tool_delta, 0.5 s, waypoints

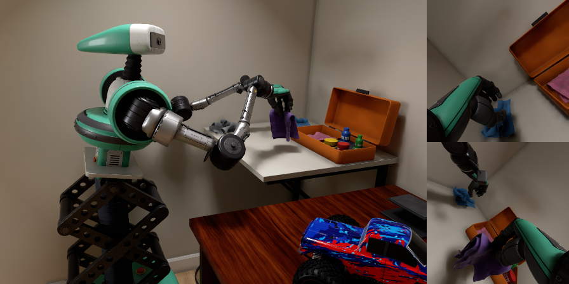R 290 329 1446, 45 88 18, 57 -43 70, 3, tips 12 32 124, 21 49 125, 4 50 126, -13 47 122, -27 49 109. L 344 353 1714, 51 84 19, -79 54 -29, 27, tips 15 -25 124, 21 -68 125, 4 -68 125, -13 -69 122, -28 -71 109. Base. Camera 498, 0 31 95, 100 -1 0

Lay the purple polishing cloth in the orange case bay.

R500516499493496527497t503513496i500495497m500495498r500501500l500500500 L500500500500500500499t500499500i500500500m500500500r500500500l500500500 B500500500
